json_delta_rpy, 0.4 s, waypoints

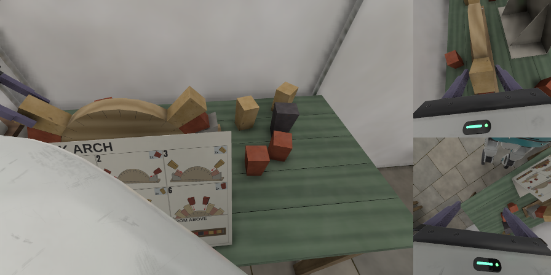R 411 -160 1237, 0 0 -100, 0 100 0, 128. L 213 693 979, 39 -46 -80, -76 -65 0, 80. Base. Head 35 49. Camera 134 45 1368, 54 38 -75, 57 -82 0

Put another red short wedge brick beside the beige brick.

{"right": {"position": {"x": -0.1, "y": -0.1, "z": 0.1}}, "left": {"position": {"x": 40.4, "y": -22.2, "z": 76.8}, "rotation": {"roll": 4.8, "pitch": 5.0, "yaw": 3.6}}, "base": {"forward": 0.1, "left": 0.0, "turn_left": 0.0}, "head": {"pan": -0.1, "tilt": 0.0}}
